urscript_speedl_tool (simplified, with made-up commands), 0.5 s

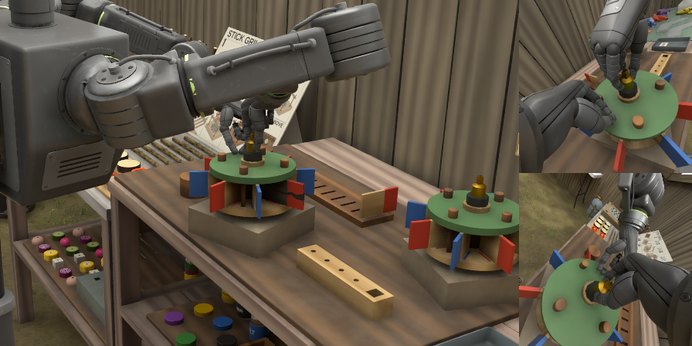R 4 518 1500, 0 100 -1, -40 1 92, 8, tips 13 25 104, 13 55 105, 6 37 58, -8 34 53, -18 33 48. L -23 551 1553, 1 91 -42, -100 1 -1, 0, tips 17 -32 103, 14 -45 103, 6 -37 60, -8 -34 54, -18 -33 48. Base. Camera 705, 1 36 93, 100 -3 0

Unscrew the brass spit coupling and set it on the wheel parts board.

right: speedl(in_tool([0.001, -0.001, -0.015, -0.01, 0.00, -0.02]), a=5)
right: rq_move(255)
right: set_thumb([0.000, 0.000, 0.000])
right: set_index([0.000, 0.003, 0.001])
right: set_middle([0.000, 0.000, -0.007])
right: set_ring([0.000, 0.000, -0.007])
right: set_little([0.000, 0.000, -0.006])
left: speedl(in_tool([0.000, 0.000, 0.000, 0.00, 0.00, 0.00]), a=5)
left: rq_move(236)
left: set_thumb([0.000, 0.000, 0.000])
left: set_index([0.000, 0.000, 0.000])
left: set_middle([0.000, 0.000, 0.000])
left: set_ring([0.000, 0.000, 0.000])
left: set_little([0.000, 0.000, 0.000])
set_base([0.000, 0.000, 0.000])
